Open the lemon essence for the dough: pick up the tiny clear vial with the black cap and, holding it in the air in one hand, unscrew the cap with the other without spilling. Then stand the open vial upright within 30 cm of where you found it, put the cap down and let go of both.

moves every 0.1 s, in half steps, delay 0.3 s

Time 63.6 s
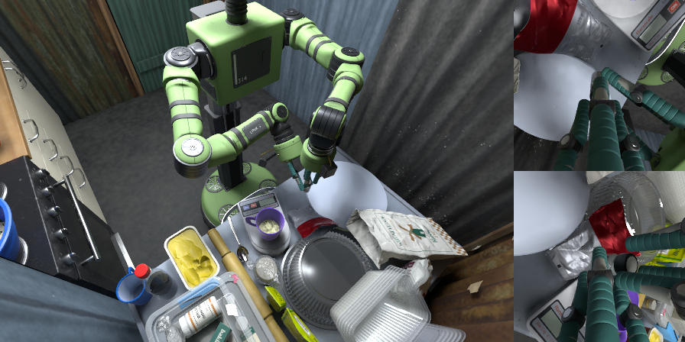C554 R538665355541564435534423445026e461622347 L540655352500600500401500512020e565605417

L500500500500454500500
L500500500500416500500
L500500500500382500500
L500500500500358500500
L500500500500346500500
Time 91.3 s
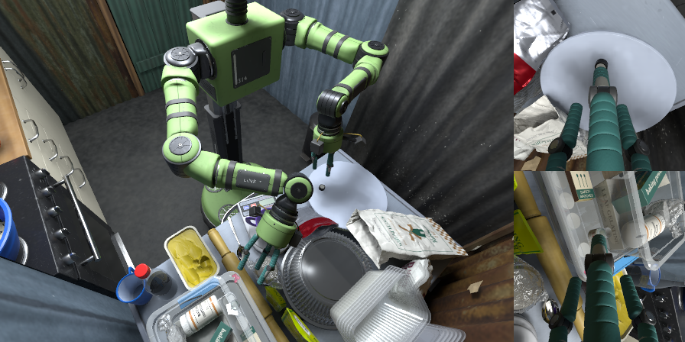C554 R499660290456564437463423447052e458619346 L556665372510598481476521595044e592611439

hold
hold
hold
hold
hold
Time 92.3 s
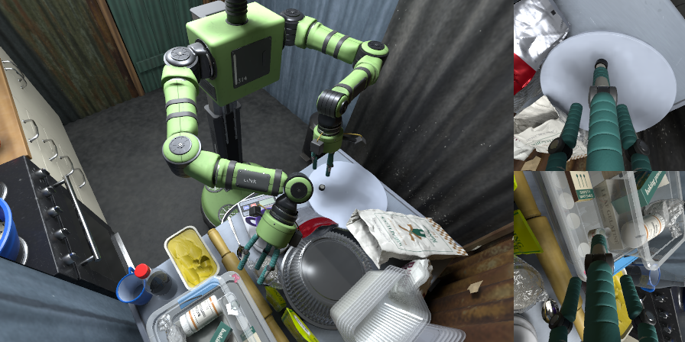C554 R499659290456564437463423447052e458619346 L556665372510598481476520595044e592611439

hold
hold
hold
hold
hold
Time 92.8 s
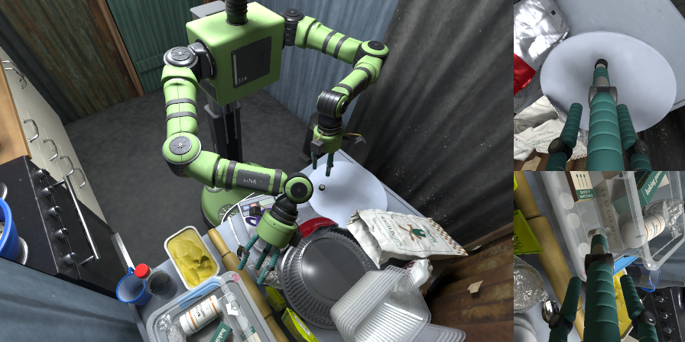C554 R499659290456564437463423447052e458619346 L556665372510598481476520595044e592611439

done
